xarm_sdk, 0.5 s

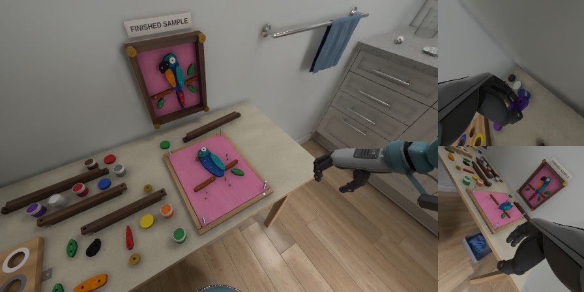R 402 -290 145, 0 0 -100, 64 77 0, 44, tips 15 17 125, 23 75 125, 6 76 126. L 372 728 97, 0 0 -100, 43 -90 0, 24, tips 15 -26 125, 24 -65 125, 6 -66 125. Base. Head 0 49. Camera 164 0 555, 66 0 -75, 0 -100 0
right.set_servo_cartesian([401.8, -290.1, 145.4, 179.7, 0.1, 140.5])
right.set_gripper_position(387)
right.move_thumb(15.3, 17.2, 124.7)
right.move_index(23.4, 75.4, 125.5)
right.move_middle(6.4, 76.4, 125.9)
left.set_servo_cartesian([372.4, 728.0, 96.6, 179.7, -0.1, 25.4])
left.set_gripper_position(215)
left.move_thumb(14.9, -25.9, 124.6)
left.move_index(23.6, -64.9, 125.3)
left.move_middle(6.1, -65.6, 125.0)
base.move(0.0, 0.0, 0.0)
head.move(0.0, 48.6)

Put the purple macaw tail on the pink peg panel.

right.set_servo_cartesian([401.8, -290.0, 145.3, 179.7, 0.1, 140.5])
right.move_thumb(15.2, 17.3, 124.7)
right.move_index(23.4, 74.8, 125.5)
right.move_middle(6.3, 76.5, 125.8)
left.set_servo_cartesian([372.3, 728.1, 100.5, 179.8, 0.0, 25.5])
left.set_gripper_position(83)
left.move_thumb(15.7, -29.9, 123.9)
left.move_index(23.8, -62.6, 124.9)
left.move_middle(5.9, -65.4, 124.1)
base.move(0.0, -4.8, 0.3)
head.move(-0.1, 48.6)
